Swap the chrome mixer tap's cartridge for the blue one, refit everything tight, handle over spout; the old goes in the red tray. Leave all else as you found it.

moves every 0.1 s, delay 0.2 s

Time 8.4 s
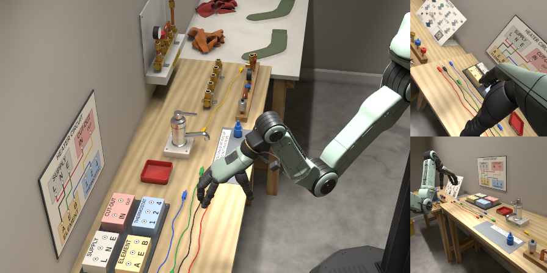C537 R510804571500600500402500482115t519487648i527625649m505626650r484626645e583815607

hold
R500498500
R500492500e500492500
R500484500e500484500
R500477500e499478500
R501475501e498477499
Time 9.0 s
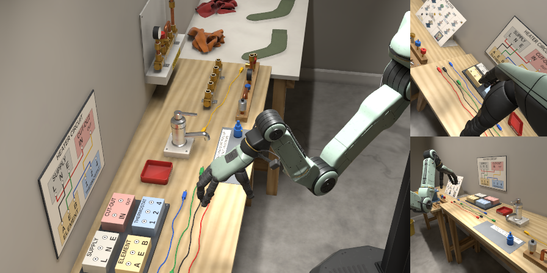C537 R510800571500600500402500482115t519487648i527625649m505626650r484626645e582812606

R500478501e499479500
R500480500e500480500
R500479500e500479500
R500479500e500479500
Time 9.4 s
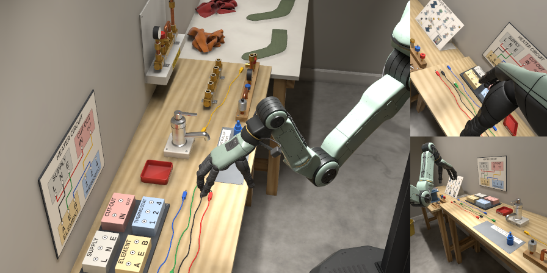C537 R510790571500600500402500482115t519487648i527625649m505626650r484626645e582802606

R500480500e500480500
R500481500e500481500
R500486500e502484501
R500493500e503490502
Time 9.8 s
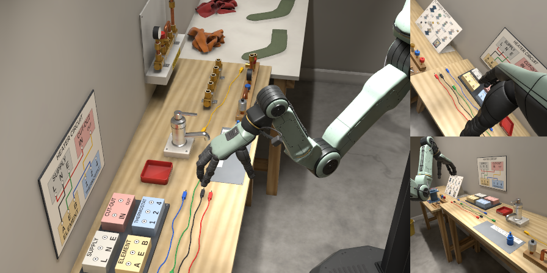C537 R510780571500600500402500482115t519487648i527625649m505626650r484626645e582793606

hold
hold
hold
hold
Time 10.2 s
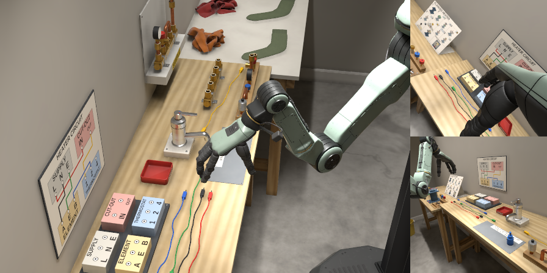C537 R510779571500600500402500482115t519487648i527625649m505626650r484626645e583790607

hold
B506500500
B519500500
B533500500
B541500500
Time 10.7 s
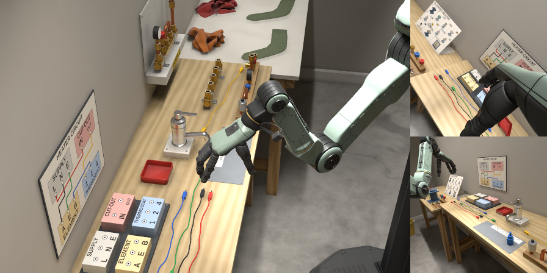C537 R509778571500600500402500482115t519487648i527625649m505626650r484626645e579791606

B543500500
B538500500
B528500500
B513500500
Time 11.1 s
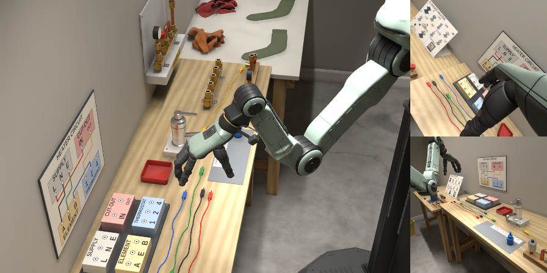C537 R490779567500600500402500482115t519487648i527625649m505626650r484626645e562790603

hold
hold
B501500500
Ri501500500r500494501
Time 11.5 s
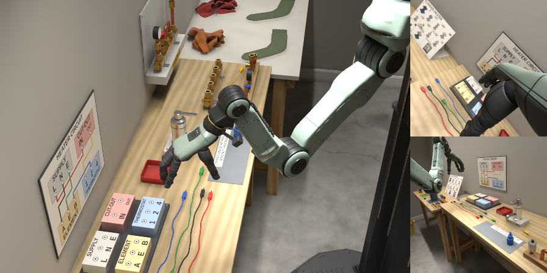C537 R485779567500600500402500482115t519487648i527625649m505626650r484626645e558790602

Ri502500500m501500500r500468498
Ri503500500m502500500r501430472
Rm503500500r503432442
Rr506463442
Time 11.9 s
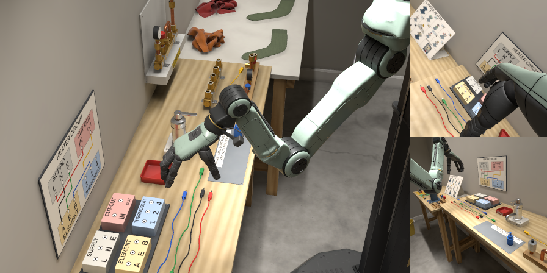C537 R485779566500600500402500482115t519487648i529625649m506626650r483604645e558790602

Rr503493466
Rr500498490
Rr500499495
R500501506t500503501i500495501m500497500
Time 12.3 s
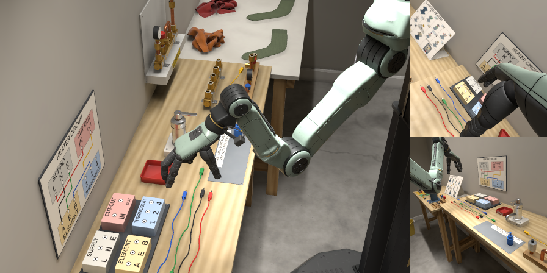C537 R485779566500600500402500482115t519487647i530625649m508626650r487550584e558790602

R499503520500498500500t500506501i500491501m500494500
R496507534500496500500t500509501i500489500m500491500r500500499
R494509545500496500500t500510500i500490500m500490500
R494510549500495500500t500510500i500490500m500489500
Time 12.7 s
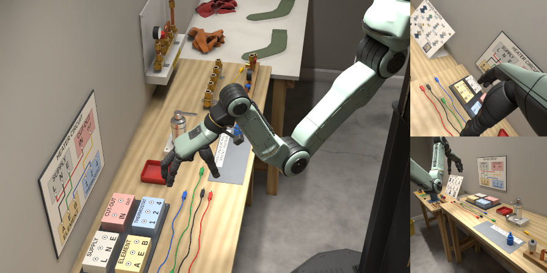C537 R485779570500600500402500481112t520490648i530620650m508623650r487548580e558792605

R495510549500495500500t500510500i500490500m500489500
R495510549500495499500t500511500i500489500m500489500
R495510549500495499500t500511500i500489500m500489500
R494511549500496500500t500511500i500489500m500489500
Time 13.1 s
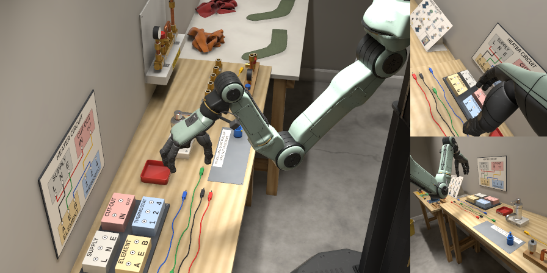C537 R482784594500600500404500473082t520504649i530604650m508608650r487548580e557798623

R494510549500496500500t500510500i500495500m500489500
R495510549500495500500t500509500i500496500m500495500
R495510549500495500500t500502500i500497500m500495500
R494510549500496500500t500502500m500498500
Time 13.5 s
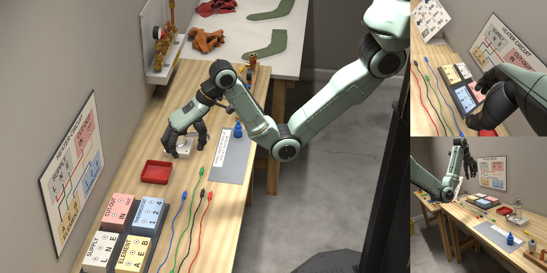C537 R480789616500600500406500466057t520518649i530593650m508594650r487548580e557801637

R494510549500496500500t500503499i500497499m500497499r500500499
R495510549500495500500t500499500i501500500m500499500r500500499
R495511549501495500500t500501500r499500500
R495510549501495500500r500500501
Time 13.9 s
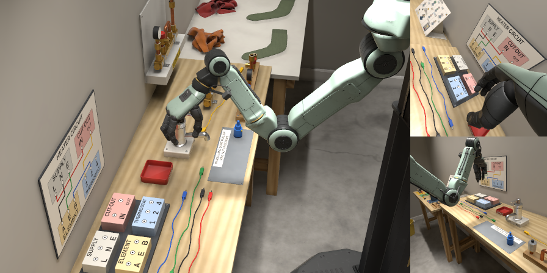C537 R477794638500600499409500459049t520522648i530589650m508590649r487548579e558801651

R495510549500496500500
R494510548500496500500
R494510549500495501500
R495510549500495501500
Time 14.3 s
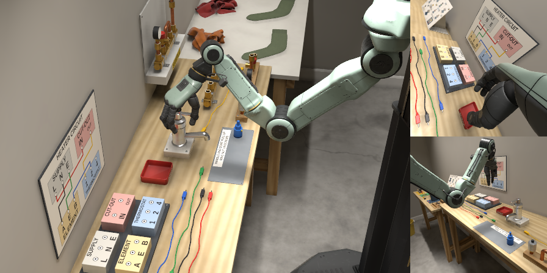C537 R475798660500600499412500452050t520521649i531591650m508590650r487548580e559799663

R495510549501496500500
R495510548501496500500
R495510548500495500500
R495510548500495500500
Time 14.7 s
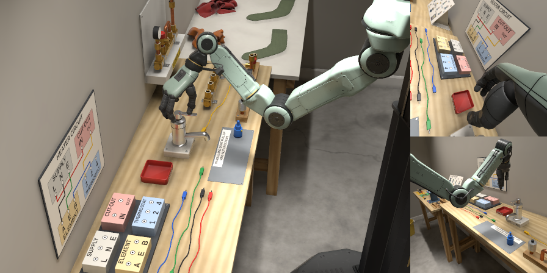C537 R472803682500600500416500446050t520521649i531591650m508590650r487548580e558795675

R494509549501496501500
R495508544501496501500
R497506534501497501500
R498504522501498500500
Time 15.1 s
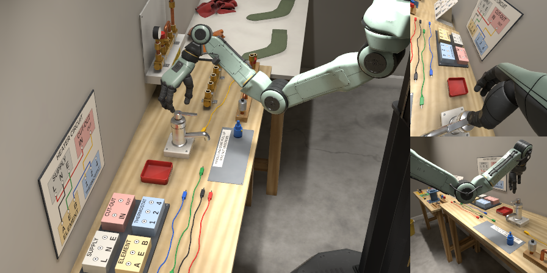C537 R470808703500600499420500439050t520521649i531591650m508590650r487548580e557786686

R499502509
hold
hold
hold
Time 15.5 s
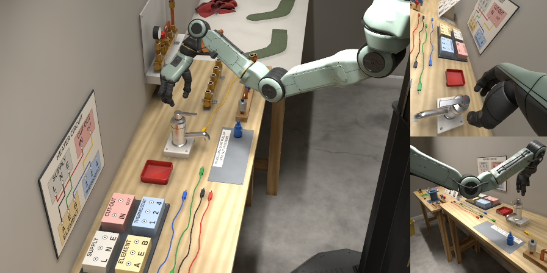C537 R469809711500600500422500437050t520521649i531591650m508590650r487548580e556782690

R501506495500494500500i500499500
R501512490500488500500t500506499i499497499m500497499r500500499
R500513490500487500500t500501500i500498500m500499500
R501511492500489500500t500504500i500497500m500498500
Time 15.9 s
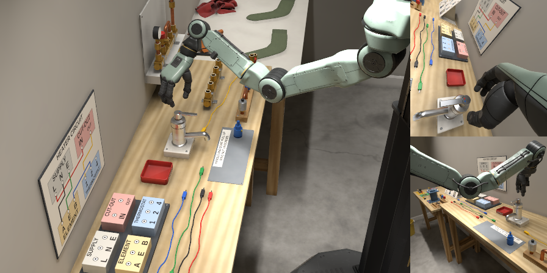C537 R469811710500600500426500432050t520522649i531590650m508590650r487548580e555782689

R501513494500493500500t500509499i500495500m500495499r500500497
R501515495500497500500t500499500i500501500m500500501r500500501
R501514497i500502500m500501500r500500501
R500512499
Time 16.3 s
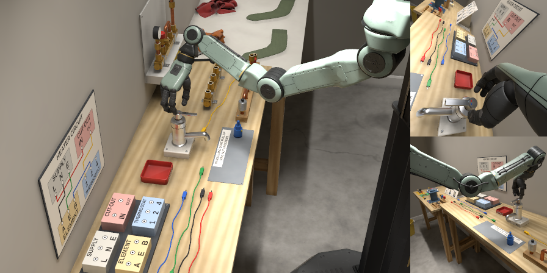C537 R470817707500600500436500423038t520529648i531585650m508586649r487548578e555782688

R500507500m500501500
hold
hold
hold
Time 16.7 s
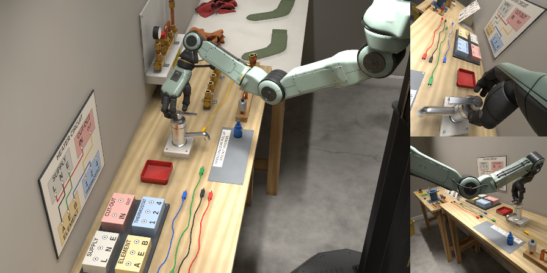C537 R470821706500600500437500423046t519523648i531588650m508589650r487548580e555783688

hold
Rt500503500i500497500m500496500
Rt500505500i500495500m500495500
Rm500495500
Rt500504500i500495500m500495500
Rt500503500i500495500m500495500
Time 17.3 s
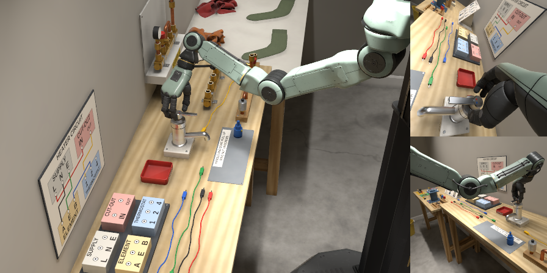C537 R470821706500600500437500423039t520527648i531585650m508585650r487548580e555783688

Rt500503500i500495500m500495500
Rt500503500i500495500m500495500
Rt500503500i500495500m500499500
R500500500500499500500t500504500i500495500
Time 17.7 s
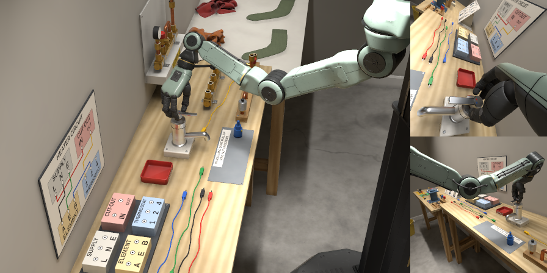C537 R470821706500600500437500423030t520530648i531579650m508579650r487548580e555783688

Rt500504500i500495500
Rt500504500i500499500
Rt500504499i499497499m500496499
Rt501517495i498490497m500490496r500500497
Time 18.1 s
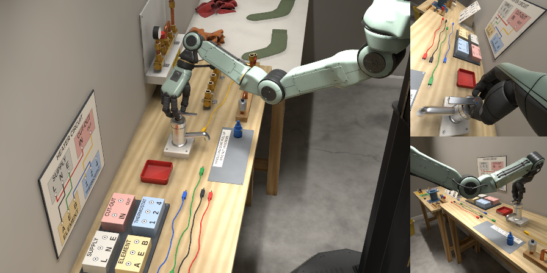C537 R470821706500600500437500422024t520534649i531575650m508579650r487548580e555783688

Rt503529489i497483494m499484493r500500496
Rt502527491i498485495m499486495
Rt502527491i498485495m499486495r500500497
Rr500500497
Rr500500497
Rr500501497
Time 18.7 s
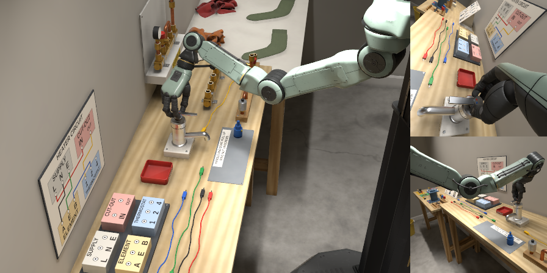C537 R470821706500600500437500422019t520536648i531573650m508577650r487548575e555783688

Rr500501497
hold
R500499500r500501497
R500498500
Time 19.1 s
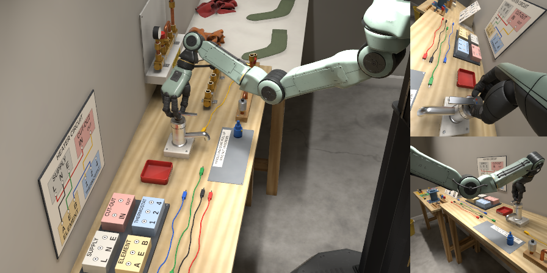C537 R470821706500600500437500422019t520536648i532573650m508577650r487549571e555783688

R500496500
R500494500t503529489i497485494m500485494r500502499
R500492500t503533487i496483493m500483492
R500490500t504536485i496481493m499482492
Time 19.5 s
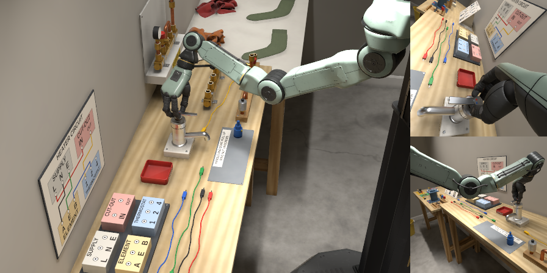C537 R470821706500600500437500422019t520536648i532573650m508577650r487550568e555783688

R501489500t504538483i496480492m499481491
R501494500
R500495500t503531488i497483494m500484493r499500499
R499495500t502526491i497485495m499486494
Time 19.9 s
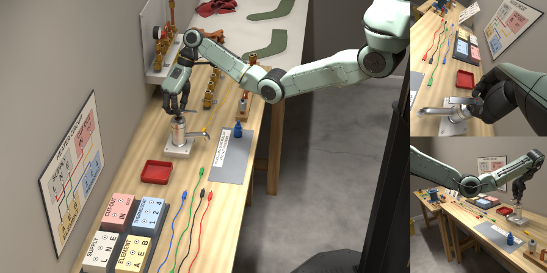C537 R470817706500600500437500422019t520537648i531573650m508577650r487552568e555782688

R501491498
R505486496500501500500t503528490i497484494m499485494
R511489491500503500500t503532487i497482493m500483493
R518500483500505500500t504536485i497481492m500482492
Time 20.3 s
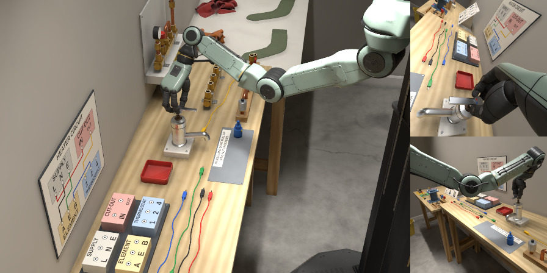C537 R470814706500600500437500422019t520537648i531573650m507577650r486552567e555782688

R523508477500507500500t504538484i496480492m499481491
R527511474499508500500
R530513471499508500500
R532514469500508499500
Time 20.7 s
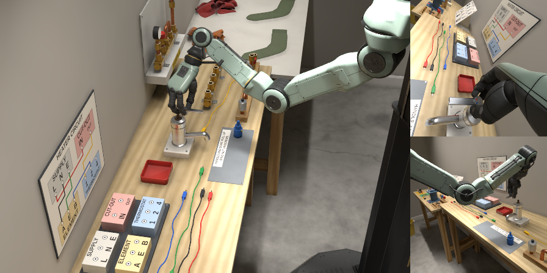C537 R478814698499600500430500428019t519537648i531572650m508577650r486552567e564796681

R534515468500509499500
R534515468499509499500
R534515468499509499500
R533517468499509499500
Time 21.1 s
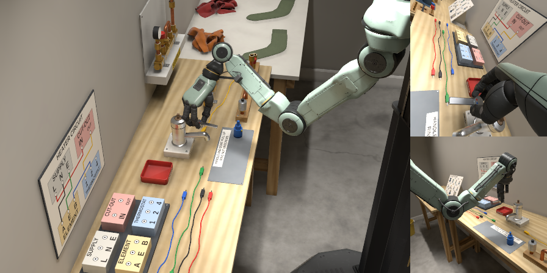C537 R493821684499600500421500439018t519537648i531572650m507577650r486552567e579812669

R532520469500509499500
R528523473500509500500
R522527479499508500500
R517534485499505499500
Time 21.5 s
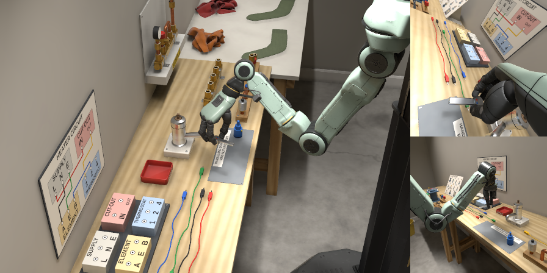C537 R508829670499600500413500451018t519537648i531572650m507577650r486552567e597822656

R513542488
R508544492
R503542497
R501533499
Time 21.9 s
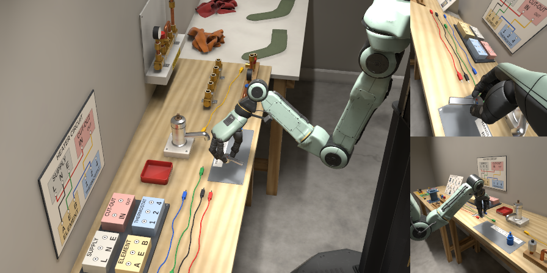C537 R515845663500600499410500456018t519537648i531572650m507577650r486552567e611826649

R500521500
R500511500
hold
hold
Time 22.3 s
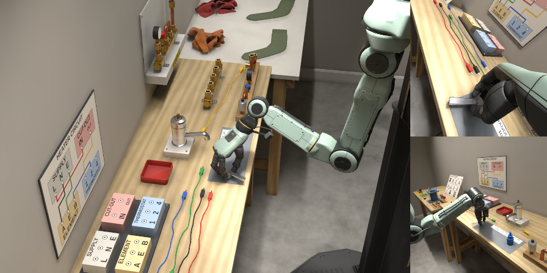C537 R515858663500600499410500456018t519537648i531572650m507577650r486552567e615826647

hold
Rt504534487i497482493m500483493
R500500500500501500500t502516495i499492497m500492497
Rt500499500i500501500m500499500
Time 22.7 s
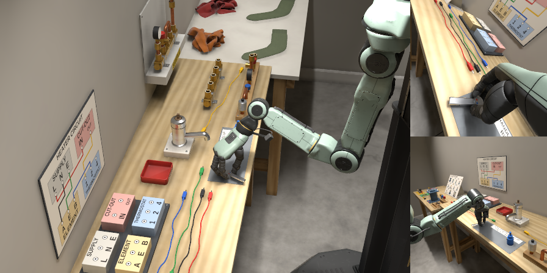C537 R515859663500600499410500456019t519537648i531572650m507577650r486552567e615827647

R500500500500501500500m500501500
hold
R500500500501501500500t500501500i500501500m500501500
R500500500500502500500t500499500i500502500m500502500
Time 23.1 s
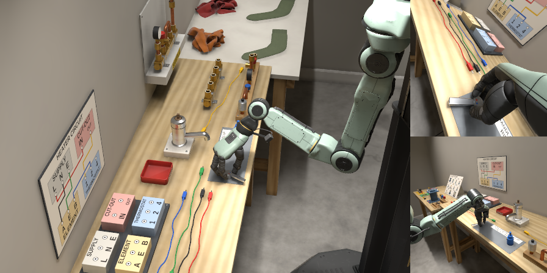C537 R515859663500600499409500458023t519534648i531574650m507578650r486552567e615827647

R500499500t500495500i500507500m500506500r500499502
R500493500t500491499i500513499m501510499r500498506
R500484500t501490500i499513500m501511500
R499470500t501490500i500511500m501511500r501499506
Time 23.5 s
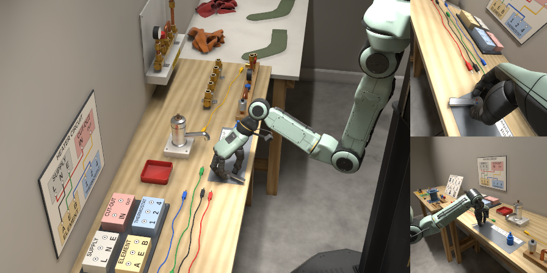C537 R515857663500600499409500459034t519530648i531581650m507584650r486551569e615827647

R498459502t500490500i500510500m500510500r501499506
R493453507t500490500i500510500m500510500r501499506
R486453513500502500500t500491500i500509500m500508500r500499504
R478458520500508500500
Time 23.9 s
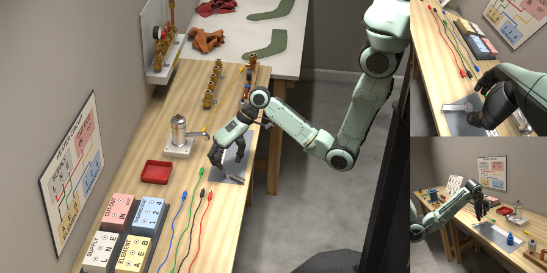C537 R514841664499600500409499459061t519517648i531595650m508598650r487549577e608825650

R472466526500513499500m500501500
R468474530500515499500r500500501
R465480533500515500500
R463482534500514501500
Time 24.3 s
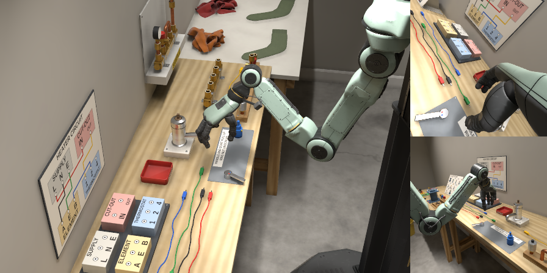C537 R502825675500600499403500475071t520511648i531601650m508602650r487548579e592820658

R463484534501514501500
R464484534501514500500
R464484534501514501500
R464485534501514501500
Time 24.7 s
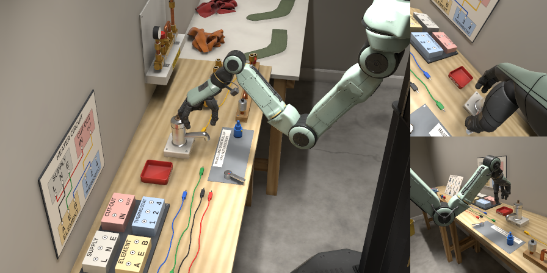C537 R486818690501600499400501497071t520511648i531601650m508602650r487549580e577812666

R466489532501514501500
R473500525501511501500
R482514516501507501500
R491530508
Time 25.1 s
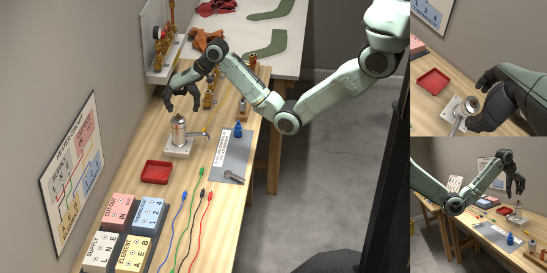C537 R471813704501600499401501516071t520511648i531601650m508602650r487549580e566803672

R498541502
R501536499
R501523499
R500511500
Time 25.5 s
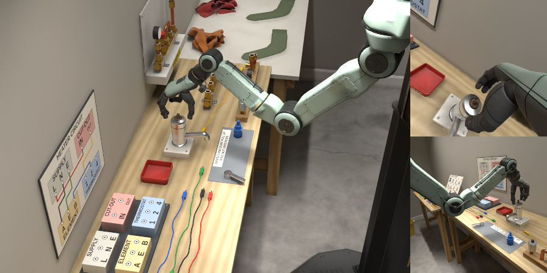C537 R469827706500600500402500519071t520511648i531601650m508602650r487549580e569806670

hold
hold
hold
Rt500505500i500496500m500497500
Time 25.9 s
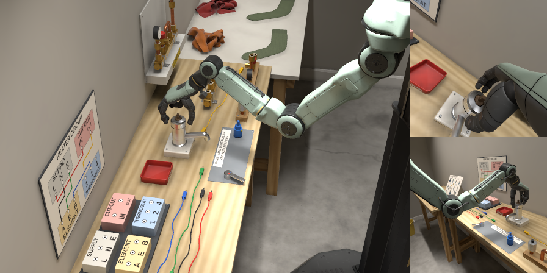C537 R469830706500600500402500519071t520511648i531601650m508602650r487549580e570806670

Rt500506500i500495500m500495500
Ri500495500m500495500
Rt500505500i500495500m500495500
Ri500495500m500495500
Rt500504500i500495500m500495500
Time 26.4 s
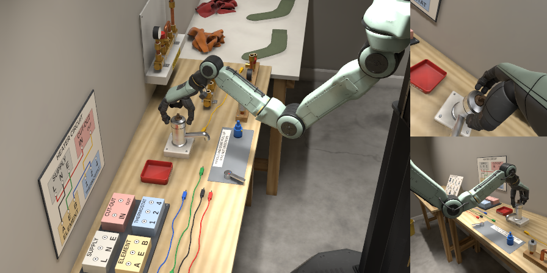C537 R469830706500600500402500519061t520517648i531596650m508597650r487549580e571806670

Rt500499500i500495500m500495500
Ri500495500m500495500
Rt500499500i499500500m501500500
Rt501516498i499493499m500494498r500500498
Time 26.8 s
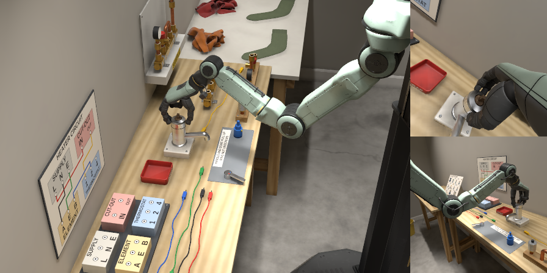C537 R469830706500600500402500519053t520519648i531591650m508592650r487549580e571806670

Rt502532494i498486497m500487496r500500496
Rt503542488i498479495m499480493
R500499500t503540489r500500496
R500497500t504541488i498477495m499479493r500500497
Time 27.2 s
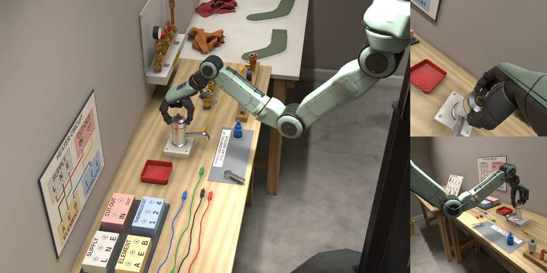C537 R469830706500600500402500519050t520521648i531590650m508590649r487549578e571806670

R500496500r500500497
R500494500r500501497
R500492500
R500490500r500501497
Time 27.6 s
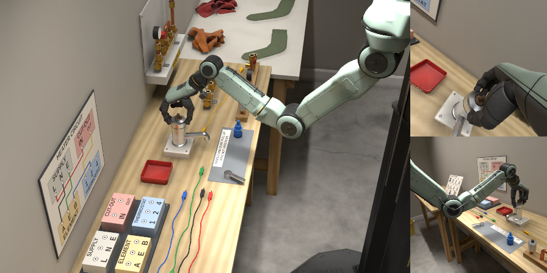C537 R469830706500600500402500519048t519522649i531589650m507589649r487549573e570806670

R501489500
R501494499t504542487m500480494r500501497
R500495500
R500495500
